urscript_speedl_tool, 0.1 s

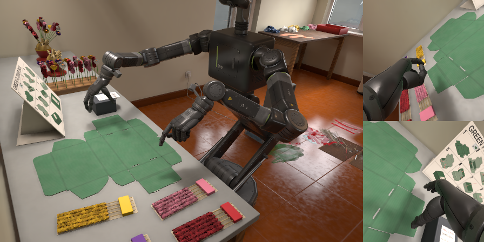R -349 570 1100, 12 99 8, -84 14 -52, 96, tips 15 -12 123, 21 106 124, 4 106 125, -13 107 122, -28 104 102. L 19 525 761, -7 100 -3, 86 7 51, 0, tips 33 -78 94, 29 -110 121, 6 -40 64, -10 -38 58, -22 -37 55. Base. Camera 1439, 3 50 87, 100 -6 0

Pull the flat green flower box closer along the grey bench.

speedl(in_tool([0.000, 0.000, 0.000, 0.00, 0.00, 0.00]), a=5) # right
rq_move(0) # right
set_thumb([0.000, 0.000, 0.000]) # right
set_index([0.000, 0.000, 0.000]) # right
set_middle([0.000, 0.000, 0.000]) # right
set_ring([0.000, 0.000, 0.000]) # right
set_little([0.000, 0.000, 0.000]) # right
speedl(in_tool([0.010, -0.149, 0.175, 0.19, 0.01, 0.10]), a=5) # left
rq_move(255) # left
set_thumb([0.000, 0.000, 0.000]) # left
set_index([0.000, 0.000, 0.000]) # left
set_middle([0.000, 0.000, 0.000]) # left
set_ring([0.000, 0.000, 0.000]) # left
set_little([0.000, 0.000, 0.000]) # left
set_base([0.000, 0.000, 0.00])
